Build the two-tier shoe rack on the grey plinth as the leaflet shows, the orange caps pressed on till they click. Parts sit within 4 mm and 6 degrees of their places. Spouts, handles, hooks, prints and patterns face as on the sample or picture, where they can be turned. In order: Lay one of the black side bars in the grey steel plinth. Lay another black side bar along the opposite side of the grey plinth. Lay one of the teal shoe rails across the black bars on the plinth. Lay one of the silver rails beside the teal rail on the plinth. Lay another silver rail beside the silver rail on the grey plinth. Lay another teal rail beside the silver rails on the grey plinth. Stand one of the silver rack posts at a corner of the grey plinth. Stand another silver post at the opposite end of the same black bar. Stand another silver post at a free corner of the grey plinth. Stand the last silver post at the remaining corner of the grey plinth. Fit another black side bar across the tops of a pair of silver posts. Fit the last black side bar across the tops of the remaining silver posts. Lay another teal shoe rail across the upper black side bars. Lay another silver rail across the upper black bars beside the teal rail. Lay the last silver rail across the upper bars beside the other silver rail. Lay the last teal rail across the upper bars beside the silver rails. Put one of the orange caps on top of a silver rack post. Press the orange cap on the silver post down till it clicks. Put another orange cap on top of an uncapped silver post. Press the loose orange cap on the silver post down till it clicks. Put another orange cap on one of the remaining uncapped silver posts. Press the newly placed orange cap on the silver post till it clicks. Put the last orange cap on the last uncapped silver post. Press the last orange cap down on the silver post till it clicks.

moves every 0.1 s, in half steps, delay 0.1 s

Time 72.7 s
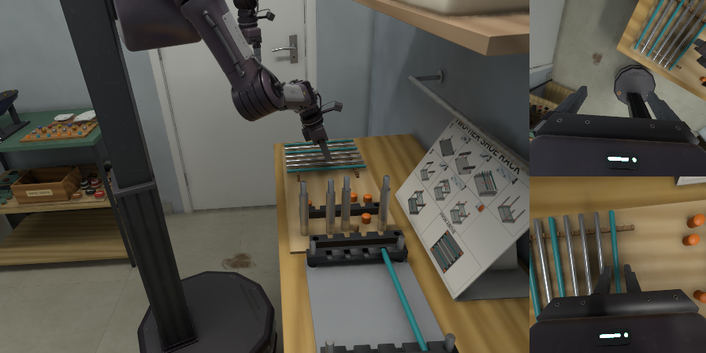C529 R540643527534594499499499400023e490560448 L482578585500600500539500408110e426483625

R493516539
R496506516
hold
hold
hold
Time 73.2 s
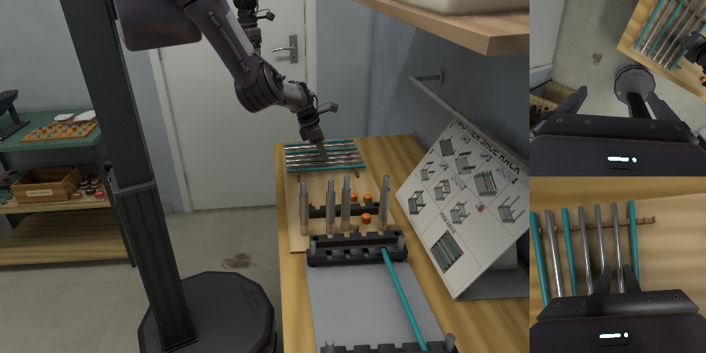C529 R539646532535594499499500400023e490559454 L482578585500600500539500408110e426483625

hold
hold
R498500497
R500500496
hold
